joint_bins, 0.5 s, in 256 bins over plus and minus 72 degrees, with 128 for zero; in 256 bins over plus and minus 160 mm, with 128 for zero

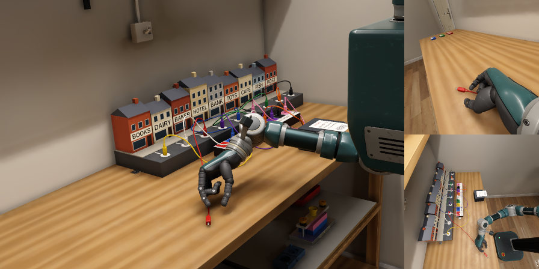R joints 24 27 -25 89 82 -71 -4, 494 -20 33, -43 56 -71, 79 61 0, 13, tips 15 27 125, 15 66 125, 7 43 75, -10 40 66, -22 39 60. Torso joints 694. Base. Camera -161 753 550, 63 -71 -32, -77 -64 -8

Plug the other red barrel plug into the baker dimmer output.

132 122 123 122 127 126 124 34 128 128 128 128 128 128 128 128 128 128 128 128 128 128 128 128 128 128 128
